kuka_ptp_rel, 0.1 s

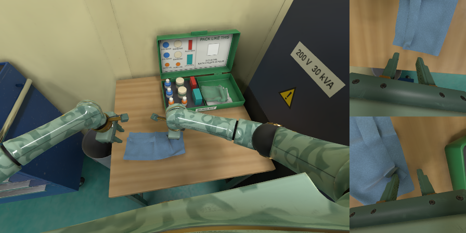R joints 40 16 -70 75 52 -82 5, 459 -76 24, 26 3 -97, 94 -23 24, 40. L joints 48 34 -73 86 79 -77 -33, 456 155 75, 10 -20 -98, -96 23 -14, 38. Torso joints 442. Base. Head -11 56. Camera 105 -14 687, 55 -11 -83, -20 -98 0

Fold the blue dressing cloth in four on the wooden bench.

R: PTP_REL {A1 -0.16, A2 0.52, A3 0.02, A4 0.63, A5 0.07, A6 -0.50, A7 0.19}
